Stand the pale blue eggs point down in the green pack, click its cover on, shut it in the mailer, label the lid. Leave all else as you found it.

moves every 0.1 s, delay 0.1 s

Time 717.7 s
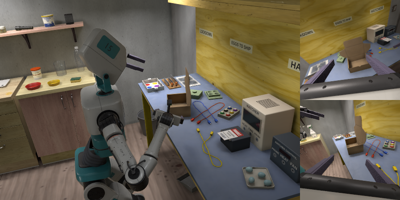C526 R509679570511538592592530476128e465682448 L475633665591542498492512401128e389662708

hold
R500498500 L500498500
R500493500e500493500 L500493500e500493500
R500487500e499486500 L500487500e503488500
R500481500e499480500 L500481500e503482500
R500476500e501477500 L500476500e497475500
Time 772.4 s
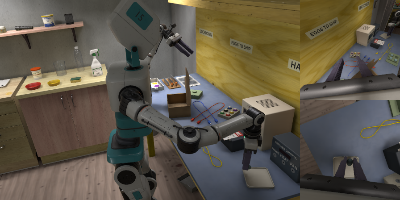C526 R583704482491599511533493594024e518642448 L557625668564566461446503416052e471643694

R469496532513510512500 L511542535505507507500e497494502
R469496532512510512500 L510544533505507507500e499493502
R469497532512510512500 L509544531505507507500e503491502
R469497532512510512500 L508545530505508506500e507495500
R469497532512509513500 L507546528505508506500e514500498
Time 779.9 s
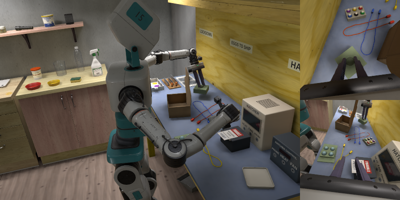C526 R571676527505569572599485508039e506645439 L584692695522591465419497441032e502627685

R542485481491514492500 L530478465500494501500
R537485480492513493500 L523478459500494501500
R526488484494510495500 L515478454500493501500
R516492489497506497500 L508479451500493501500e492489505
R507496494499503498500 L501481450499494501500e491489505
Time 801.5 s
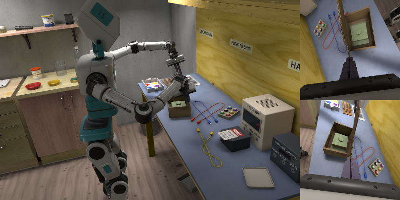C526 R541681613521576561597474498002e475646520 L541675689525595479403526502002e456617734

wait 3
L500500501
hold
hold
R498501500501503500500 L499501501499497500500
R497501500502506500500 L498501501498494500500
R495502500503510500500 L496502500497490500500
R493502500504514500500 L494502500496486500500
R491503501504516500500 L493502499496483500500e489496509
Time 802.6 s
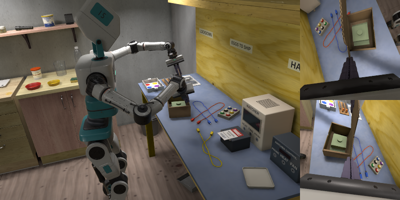C526 R540681614529574561596474485002e472648516 L540675689527594479404526490002e453617737

R491503502504517500500 L493503499495482500500
R491503503505517500500 L493502498495482500500
R491503503505517501500 L493502498495482501500
R491503504505518501500 L493502497495482501500
R492503505505518501500 L493502497495481501500
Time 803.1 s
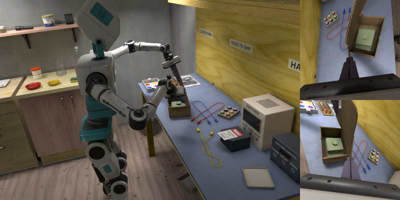C526 R535682615549568554585476453002e467653514 L536677688535592481413523456002e448616741

R492503505504517501500 L493502496495481501500
R492503505504517501500 L494502496495482500500
R493503506505517500500 L494502495495482500500
R493503507505518500500 L494502495495482500500
R494503507505518500500 L495502494495482500500
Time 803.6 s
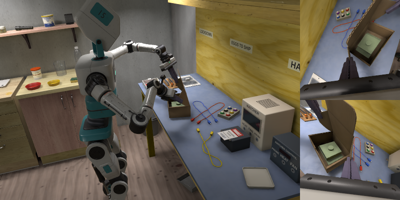C526 R530684619566563540563482425002e468663523 L532677685541590485434518427002e446617743

R494503508505517500500e509507524 L496502494495482500500
R495502508504515500500e525476516 L496502494495483500500
R496502508504514500500e533455514 L496502495496485500500
R497503507504514500500e530455521 L497502494496485500500
R497503508505516499500e525466530 L497502493495484499500
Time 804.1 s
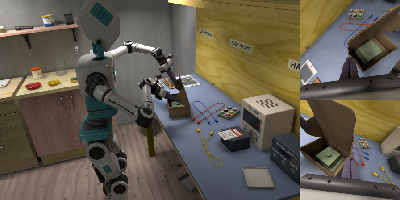C526 R528684622576560525539488409002e477656532 L530678682546588490458512410002e447617743

R496503508505517498500e519477538 L496503492495483498500
R496504508505517497500e514482540 L496503492494483497500
R496506509505516495500e512480542 L495505493494484495500
R496508508505514492500e509480542 L494507494495486492500
R495509507505511490500e505482542 L493508495495488490500
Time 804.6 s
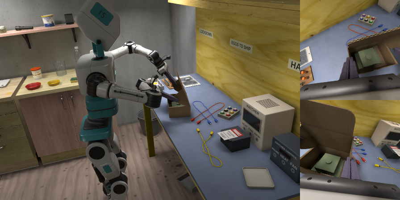C526 R526687628586551503505497400002e489640556 L528680678555583498491503400002e448619742

R495510505504508489500e501484542 L493510496496491489500
R496510503503505490500e499487534 L494509498497495489511
R497507501501503493500e498492524 L495507499499498492500
R498505500500501496500e498497514 L497504499500499496500
hold
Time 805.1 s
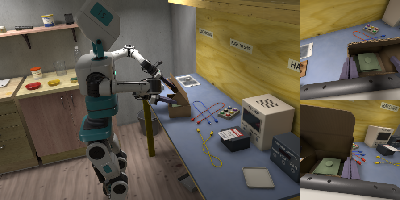C526 R524690630594533496494503400002e489634572 L524684677570571500502498400003e445625744

hold
hold
hold
hold
L497496500500501501500
L492492500501503502500
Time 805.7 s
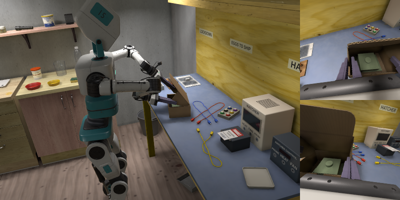C526 R524691629595532496494503400002e489634573 L524685677571571500503498400013e445625744

L486486503503505503500
R500501500e500500500 L482481507504506504500e484484509
L483478514504507505500e478481511
L488477520505508506500e474484513
L498477521505509506500
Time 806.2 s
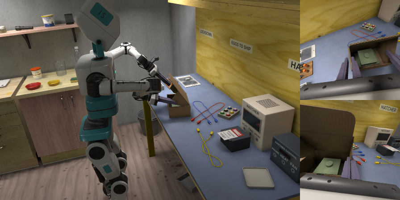C526 R524691629595532496495503400002e489634573 L517676680566575498493503400013e438619748

L507477517506511507540
L511480512507513508540
L511483507507514508540
L512485504507515507540
L513485502507516507535
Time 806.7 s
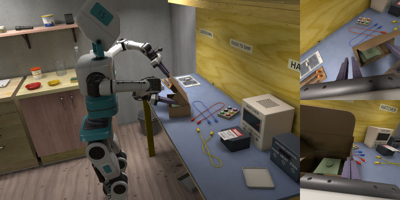C526 R524691629595532496495503400002e489634573 L520664688555583493470512405023e434612750

L514485500507516506500
L514486498507516506500
L514488494507517506500
L514489490507517505500
L513491486506516505500
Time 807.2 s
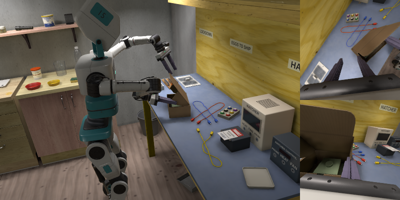C526 R524691629595532496495503400002e489634573 L528656686540591490438519424058e446606741

L512494483506516505500
L511496481507517504500
L509498479507517503500
L506499477506517503500
L505500476506517503500
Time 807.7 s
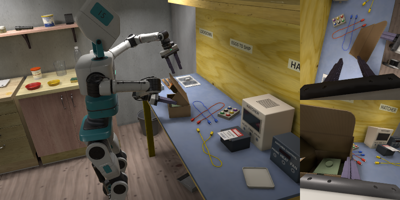C526 R524691629595532496495503400002e489634573 L533653677530595490418521447058e456603731

L504500475507517503500e516492476
L502499473507517502500
L500498473507516501500
L498499474507516501500
L495499476507515501500
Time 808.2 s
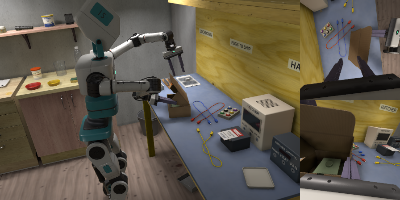C526 R524691629595532496495503400002e489634573 L534653663523597494404521480058e465600718

L491500479507512501500
L485506485504508501500
L481512492502505500500
L482518498
R500501500500501501500 L483524499
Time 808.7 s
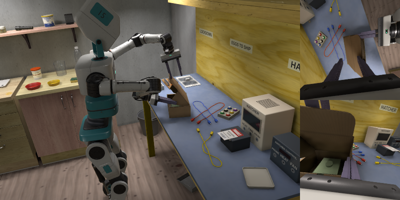C526 R524691629595531496495503400002e489634573 L526656653522598500402522502058e467599714

L488529499
L494532499
L502531500
L509529500500500501476
L514525500
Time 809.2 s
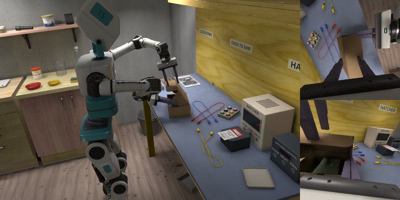C526 R524691630595531495494503400002e489634573 L522669653521598500402521502058e467605716

R500501500500500501511 L516520500
L514513499
L510507499
L506504499
hold
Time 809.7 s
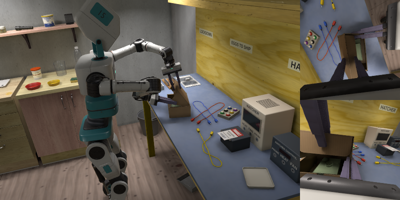C526 R524691629595532495494503400013e489634573 L529677653521598500402521502035e470609713

hold
hold
hold
hold
hold
hold
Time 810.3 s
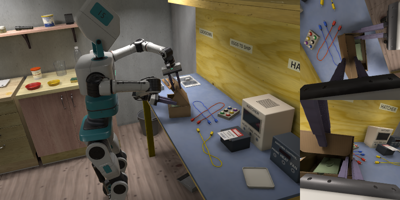C526 R524691630594533495494503400013e489634573 L529677653520598500402520502034e470609713

R502500500
hold
hold
hold
R493498500e500494505
R485495499e499487512
